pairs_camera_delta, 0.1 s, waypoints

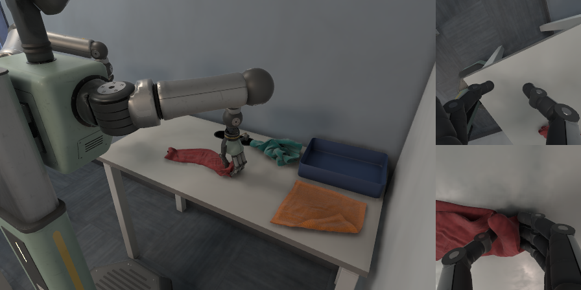R 56 95 1202, 0 85 53, 73 36 -58, 28, tips 0 -24 145, 23 22 146, 0 21 147, -23 22 147. L -494 -134 1373, 1 85 52, 88 -26 40, 42, tips 0 31 145, 23 -103 129, 0 -29 147, -23 -103 129. Base. Camera 726, -1 -85 -52

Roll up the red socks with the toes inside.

R: position x=-2 y=+0 z=+3 rotation rx=+0.1 ry=+0.0 rz=+0.0 grip=-9 thumb thumb_x=+0 thumb_y=+4 thumb_z=+0 index index_x=+0 index_y=-5 index_z=+0 middle middle_x=+0 middle_y=-6 middle_z=+0 ring ring_x=+0 ring_y=-6 ring_z=+0 | L: position x=+0 y=+0 z=+0 grip=+1 thumb thumb_x=+0 thumb_y=+0 thumb_z=+0 index index_x=+0 index_y=+0 index_z=+0 middle middle_x=+0 middle_y=+0 middle_z=+0 ring ring_x=+0 ring_y=+0 ring_z=+0 | base forward=+0 left=+0 turn_left=+0.0
